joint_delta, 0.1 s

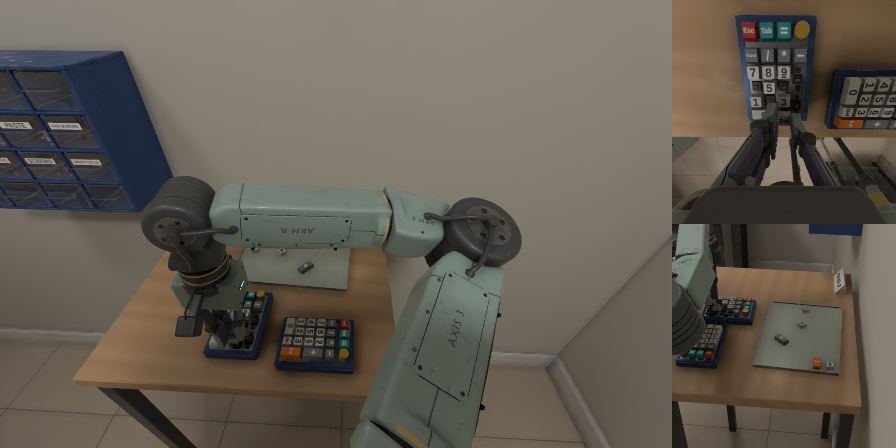R joints 42 98 -71 132 -71 98 -79, 527 142 65, 0 0 -100, -14 -99 0, 15. Torso joints 568. Base. Camera 242 -8 510, 78 -7 -62, -10 -100 0

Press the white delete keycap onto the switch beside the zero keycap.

R500499497502497498501496 B500500500
